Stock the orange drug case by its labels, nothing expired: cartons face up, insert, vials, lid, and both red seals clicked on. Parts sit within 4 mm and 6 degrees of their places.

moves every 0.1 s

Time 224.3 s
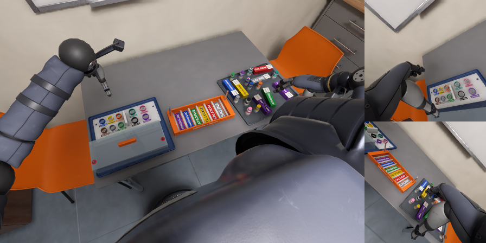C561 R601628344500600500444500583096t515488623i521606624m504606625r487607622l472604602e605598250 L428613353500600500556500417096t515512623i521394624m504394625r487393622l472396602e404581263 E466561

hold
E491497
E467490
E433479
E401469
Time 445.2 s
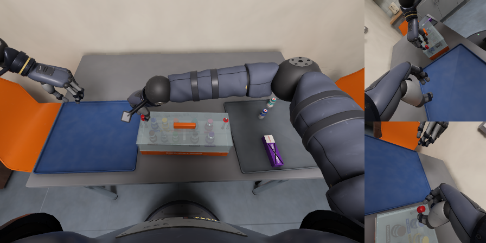C558 R463627337500600500425500566015t515526624i515568626m507544570r490540564l479538557e562564317 L403613345500600500400500493026t515474624i524433626m507433625r490460566l479461559e369553270 E499558

R500485500i500500499m500500502r500500502
R510477500500501500500m500500502l500500502e511484502
R527474500500503500500m500500502e528482500
R542476500500504500500m499500502l500501501e542485496
R551483500499505500500e546487492
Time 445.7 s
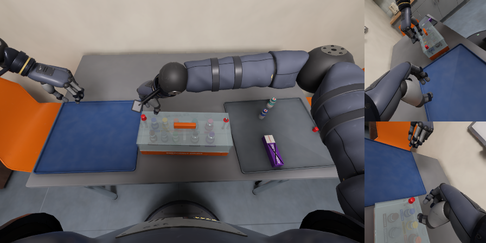C558 R476615337500600500428500569015t515526624i516568625m506544573r491540566l478539559e572557317 L403613345500600500400500493026t515474624i524433626m507433625r490460566l479461559e369553270 E499558

R554491500499506500500m500500502e550492487
R554497500500506500500m500500501e550495483
R554501500500506500500e547495480
R554503501500506500500
R555505501499506500500
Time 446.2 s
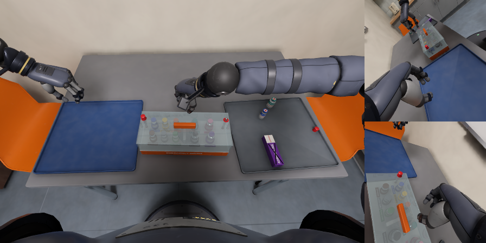C558 R506614338499600500436499577015t515526624i516568625m506544574r491540566l478539559e599554307 L403612345500600500400500493026t515474624i524433626m507433625r490460566l479461559e369553270 E499558

R555507500499506499500
R554508500500506499500
R553509500500506500500e537497465
R553511500500506500500
R553511500500506500500
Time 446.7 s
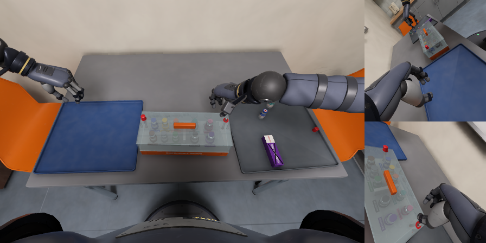C558 R532619337499600500444500583015t515526624i516568625m506544574r491540566l478539559e620554288 L402613345500600500400500493026t515474624i524433626m507433625r490460566l479461559e369553270 E499558

R554512500500506500500
R554512501500506499500
R553512501499506499500
R553512500499506500500
R553512500500506500500
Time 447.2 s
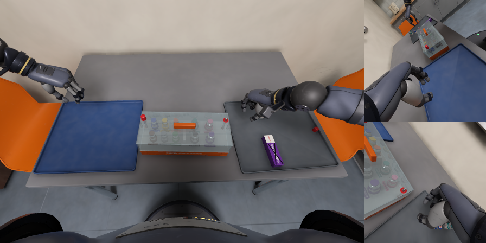C558 R561625337499600499454500589015t515526624i516568625m506544574r491540566l478539559e632553268 L403613345500600500400500493026t515474624i524433626m507433625r490460566l479461559e369553270 E499558

R553512501500506500500
R553512501500506500500
R554511501500506500500
R554511500500506499500
R553512500500506499500
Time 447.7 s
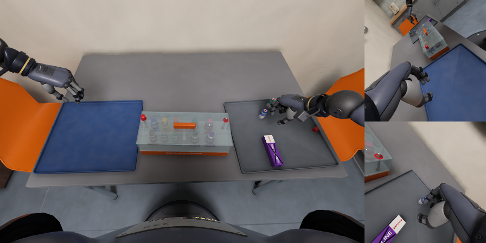C558 R590631338499600499464500593015t515526624i516568625m506544574r491540566l478539559e637551253 L402613345500600500400500493026t515474624i524433626m507433625r490460566l479461559e369553270 E499558

R553511500500506500500
R554510500500506500500
R554510501500506500500
R554509501500506500500
R554508500500506500500
